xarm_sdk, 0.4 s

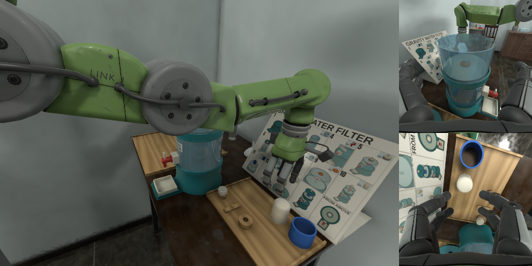R 593 -312 140, 0 1 -100, -100 -4 0, 52, tips 18 -34 146, 18 34 146, -18 34 146, -18 -33 147. L 522 79 294, 12 -98 -17, -99 -12 0, 126, tips 19 92 135, 18 -92 135, -18 -92 135, -18 92 135. Base. Camera 160 -473 471, 58 70 -42, 77 -64 1
right.set_servo_cartesian([593.3, -312.0, 139.9, -180.0, 0.6, -87.8])
right.set_gripper_position(349)
right.move_thumb(18.0, -34.3, 146.4)
right.move_index(18.4, 33.5, 146.3)
right.move_middle(-18.4, 33.7, 146.4)
right.move_ring(-18.4, -33.4, 146.5)
left.set_servo_cartesian([522.4, 79.1, 294.1, -179.0, -80.0, -84.1])
left.set_gripper_position(850)
left.move_thumb(18.6, 92.3, 134.6)
left.move_index(18.4, -91.9, 135.1)
left.move_middle(-18.4, -92.2, 134.7)
left.move_ring(-18.4, 91.8, 134.8)
base.move(0.0, 0.0, 0.0)

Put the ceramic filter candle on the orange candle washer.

right.set_servo_cartesian([596.0, -330.3, 112.3, -180.0, 0.3, -88.6])
right.set_gripper_position(352)
right.move_thumb(18.0, -34.5, 146.4)
right.move_index(18.4, 33.9, 146.3)
right.move_middle(-18.4, 34.1, 146.4)
right.move_ring(-18.4, -33.8, 146.5)
left.set_servo_cartesian([522.3, 79.0, 294.1, -179.2, -80.1, -83.9])
left.move_thumb(18.6, 92.2, 134.7)
left.move_index(18.4, -92.4, 134.4)
left.move_middle(-18.4, -92.3, 134.6)
left.move_ring(-18.4, 92.3, 134.2)
base.move(0.1, -0.2, 0.0)
